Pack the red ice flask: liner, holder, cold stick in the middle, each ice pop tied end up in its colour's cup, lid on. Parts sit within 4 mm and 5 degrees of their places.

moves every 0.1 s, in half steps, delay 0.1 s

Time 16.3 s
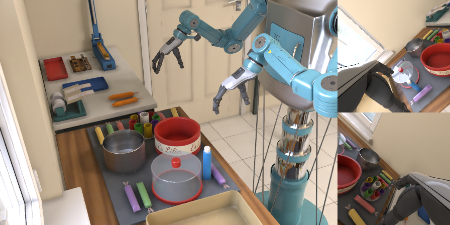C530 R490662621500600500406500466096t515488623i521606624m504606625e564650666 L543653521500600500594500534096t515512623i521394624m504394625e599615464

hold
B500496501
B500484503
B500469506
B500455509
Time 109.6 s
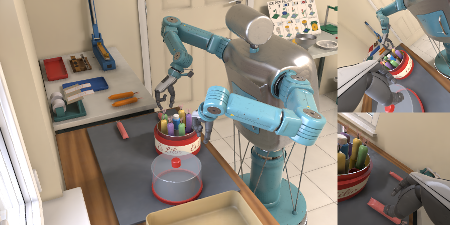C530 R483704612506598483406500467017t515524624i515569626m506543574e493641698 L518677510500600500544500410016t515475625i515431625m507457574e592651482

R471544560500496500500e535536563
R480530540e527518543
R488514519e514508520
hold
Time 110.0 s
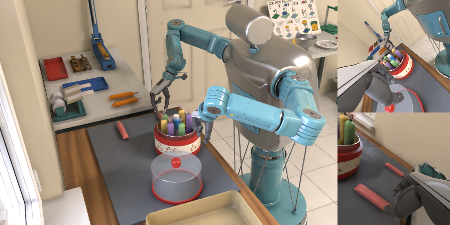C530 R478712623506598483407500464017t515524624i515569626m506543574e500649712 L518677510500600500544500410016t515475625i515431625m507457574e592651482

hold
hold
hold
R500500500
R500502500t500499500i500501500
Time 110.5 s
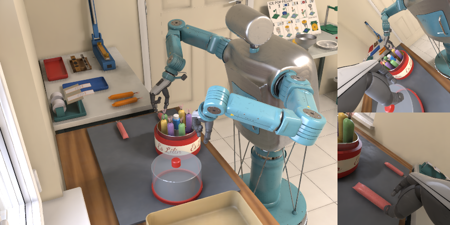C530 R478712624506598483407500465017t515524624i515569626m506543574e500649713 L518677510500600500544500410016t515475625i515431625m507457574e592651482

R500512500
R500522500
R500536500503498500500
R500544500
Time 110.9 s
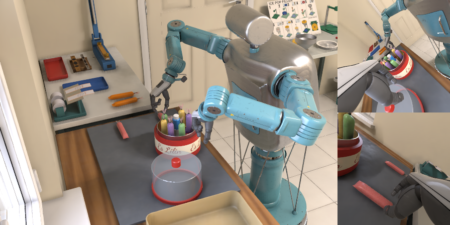C530 R478715624506598484407500464018t515524624i516570626m506544574e500650712 L518677510500600500544500410016t515475625i515431625m507457574e592651482

R499538501
R499524501
R500510500
R501504499
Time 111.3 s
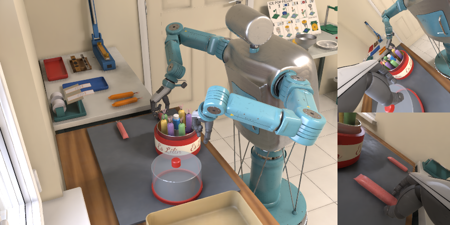C530 R478722624506599485407500464018t515524624i516570626m506544574e498654711 L518677510500600500544500410016t515475625i515431625m507457574e592651482

hold
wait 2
Rt500506500i499495500
hold
Ri500494500
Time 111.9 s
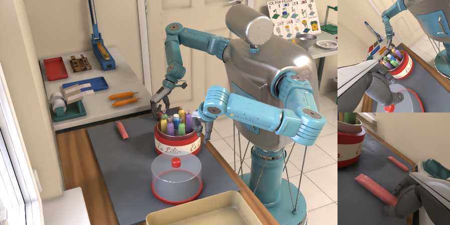C530 R478722624506599485407500464017t515524624i515570626m506544574e498654711 L518677510500600500544500410016t515475625i515431625m507457574e592651482

Rt500505500i500494500
Rt500501500i500498500
Rt501504499i501495499m500500499
R499494499m500500497
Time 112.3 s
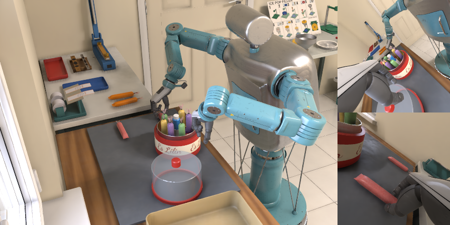C530 R478722624506599485407500464011t515529625i515565626m506544574e498654711 L518677510500600500544500410016t515475625i515431625m507457574e592651482

R500482497t501507498i501493498
R502460493m500500497
R506440489e502468493
R508422479t500506499m500500497e498458486
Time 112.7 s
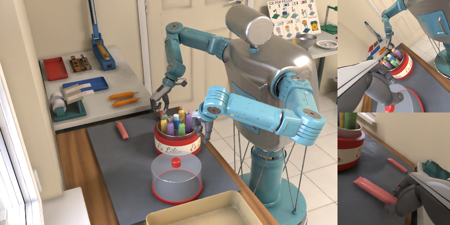C530 R478718623506599485407500464010t515529624i515564626m506544571e498652711 L518677510500600500544500410016t515475625i515431625m507457574e592651482

R512410466e491450476
R514402457503496503500e490442463
R513398452508490509500e490430452
R511398451514484515500e493426443
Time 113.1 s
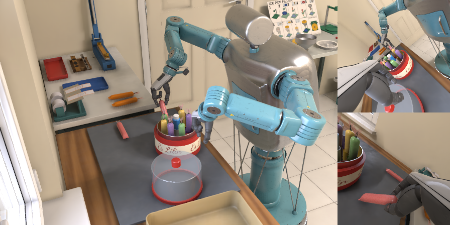C530 R480700617505599485407500463010t515529625i515564626m506544568e497642706 L518677510500600500544500410016t515475625i515431625m507457574e592651482

R510398449518478519500e499426441
R509398448519476520500e505428438
R509400448521476519500e510432438
R513402447521476519500e516434435
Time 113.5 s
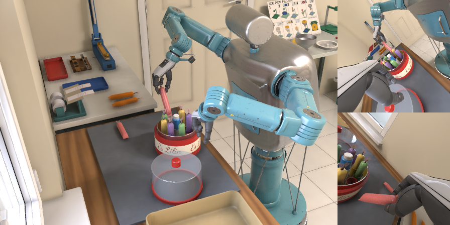C530 R482682608496600496413494451010t515529625i515564626m506544568e497626694 L518677510500600500544500410016t515475625i515431625m507457574e592651482

R517410443521474522500e518440434
R523420437521474522500e521444428
R532434432519476520500e524450420
R542448422519476520500e528454413
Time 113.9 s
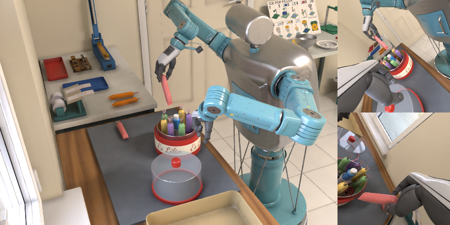C530 R485660595479597510426491434010t515529625i515564626m506544568e500613679 L518677510500600500544500410016t515475625i515431625m507457574e592651482

R551460414521474522500e523470402
R558470410521474522500e520484393
R561480410519476520500e530486395
R562496411519476520500e541486401
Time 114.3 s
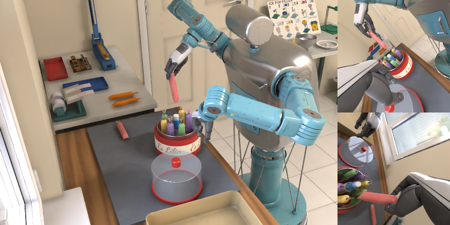C530 R493651580464591518439492421010t515529625i515564626m506544568e505607659 L518677510500600500544500410016t515475625i515431625m507457574e592651482

R563518418519476520500e545492405
R554532432516478517500e534506419
R540532452511484514500e515518437
R523522472505490509500e503520459
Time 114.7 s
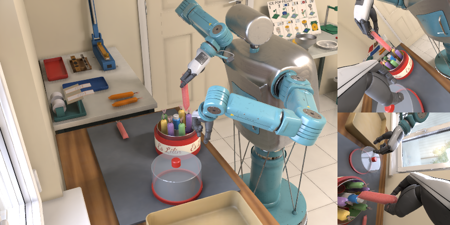C530 R506652561446581524456497410010t515529625i515564626m506544568e514605639 L518677510500600500544500410016t515475625i515431625m507457574e592651482

R510508488e498512483
R501500499500498500500
R499500501
hold
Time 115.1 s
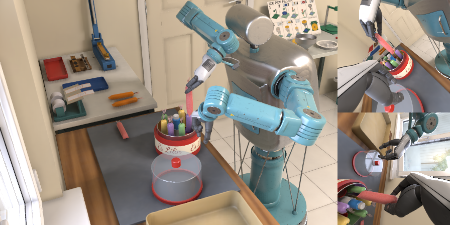C530 R509655557442578523460497408010t515529625i515564626m506544568e514608633 L518677510500600500544500410016t515475625i515431625m507457574e592651482

R500502500
R496514504e486514500
R494530508e472528496
R493554507
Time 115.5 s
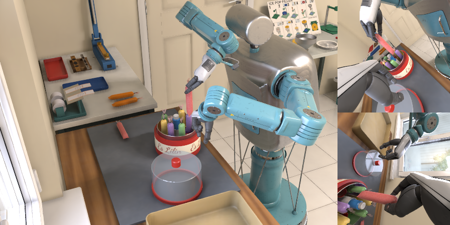C530 R509655558442578523460497408010t515529625i515564626m506544568e513609633 L518677510500600500544500410016t515475625i515431625m507457574e592651482

R497574503e472542482
R500586500e471554475
R500582500e470562474
R500566500e474558478
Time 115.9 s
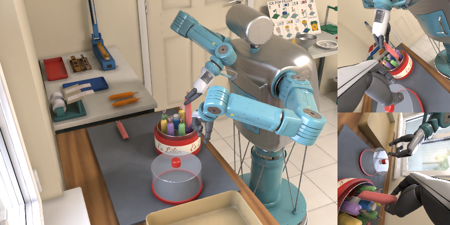C530 R508670559442578523460497408010t515529625i515564626m506544568e507618630 L518677510500600500544500410016t515475625i515431625m507457574e592651482

R503550500e484544483
R506552497e485552478
R509560495e484568474
R509554495e485566478
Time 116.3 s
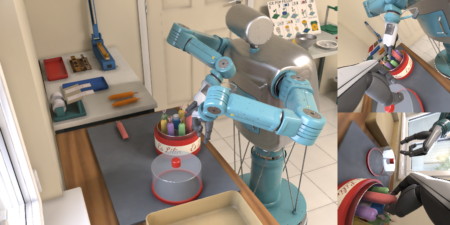C530 R508681559442578523460497408010t515529625i515564626m506544568e502629626 L518677510500600500544500410016t515475625i515431625m507457574e592651482

R503540497e490546487
R500524500
R501516501t501506499i500495499
R500508500
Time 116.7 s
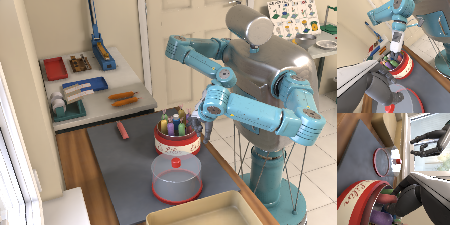C530 R510692558442578523460497408010t515529625i515564626m506544568e500639623 L518677510500600500544500410016t515475625i515431625m507457574e592651482

hold
hold
R500500500t501503499i501497499
Rt500499500i500499500
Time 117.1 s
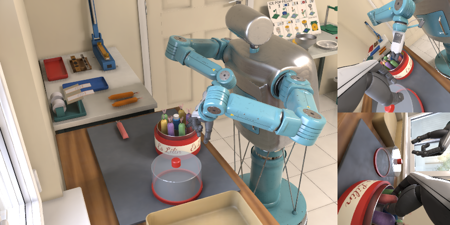C530 R510693558442578523460497408010t515529625i515564626m506544568e500640623 L518677510500600500544500410016t515475625i515431625m507457574e592651482

R500498500i500501500
R500494500t500498500i500502500
R501478499t500498500i500502500
R503458497t500497500i500503500
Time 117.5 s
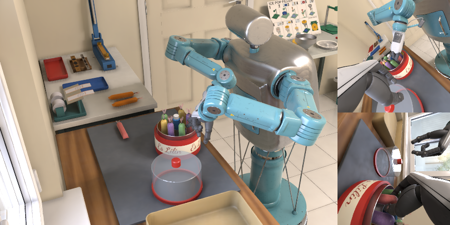C530 R510692558442578523460498408012t515528625i515566626m506544568e500639623 L518677510500600500544500410016t515475625i515431625m507457574e592651482

R499434501499502499500t500497500i500504500m500500501
R486422511496506496500i500502500m500500502e502448528
R454438530490512490500e484450562
R424462547485518484500m500500502e464476584
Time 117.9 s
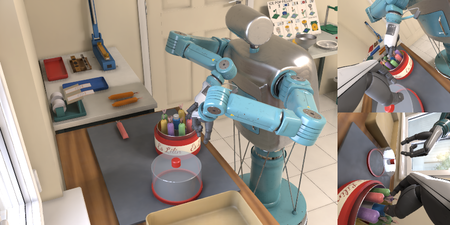C530 R510682558443579523459497409016t515525625i515569626m506544569e500633626 L518677510500600500544500410016t515475625i515431625m507457574e592651482

R402488556482522481500m500500502
R398498558481524480500m500500502
R403512558481524480500m500500502
R408524557479524481500t501500500m500500502
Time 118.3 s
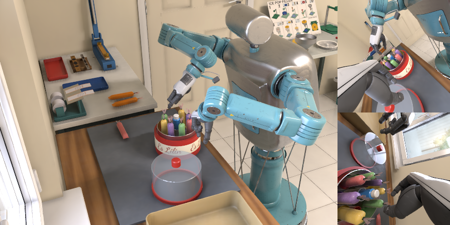C530 R491676569457588520445492417017t515524625i515569626m507543571e491632645 L518677510500600500544500410016t515475625i515431625m507457574e592651482

R409542555481524482500m500500502
R411552554482524481500
R411558554481524480500
R411558554479524481500
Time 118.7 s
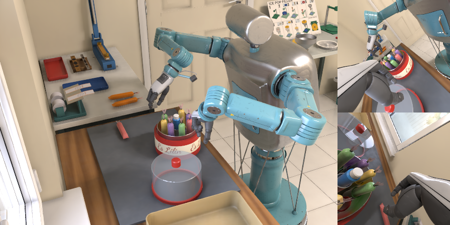C530 R473684581474596513430490429017t515524625i515569626m507543573e485643663 L518677510500600500544500410016t515475625i515431625m507457574e592651482

R411558554481524482500
R412558553482522481500
R412558553481522480500
R412558555479524481500
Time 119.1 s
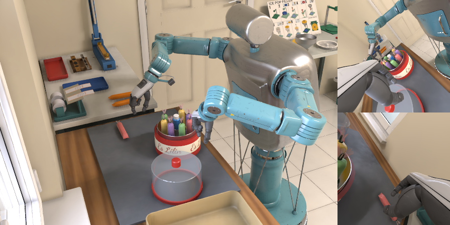C530 R454696591489599503418493444017t515524625i515569626m507543574e484655678 L518677510500600500544500410016t515475625i515431625m507457574e592651482

R412560555479524481500
R418556553481522482500e506528527
R434544540485518487500
R455530528490512493500
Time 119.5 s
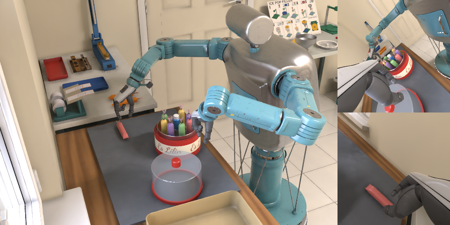C530 R437709602503599489409498459017t515524625i515569626m507543574e486663686 L518677510500600500544500410016t515475625i515431625m507457574e592651482

R480514514496506496500
R493504504
hold
hold
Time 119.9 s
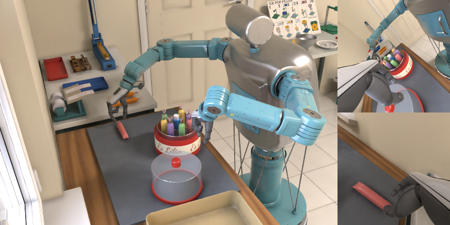C530 R431712606507598484407501464017t515524625i515569626m507543574e486665687 L518677510500600500544500410016t515475625i515431625m507457574e592651482

hold
hold
R501500499
hold
R501500499
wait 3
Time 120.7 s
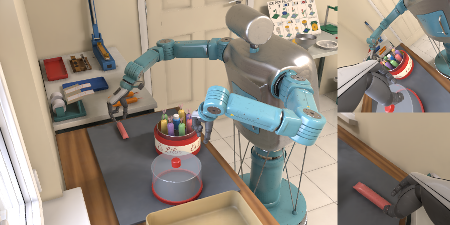C530 R431713606507599484407500464017t515524625i515569626m507543574e486665687 L518677510500600500544500410016t515475625i515431625m507457574e592651482

R500522500t500499500i500501500
R499544501499500501500
R499550501
R499540501
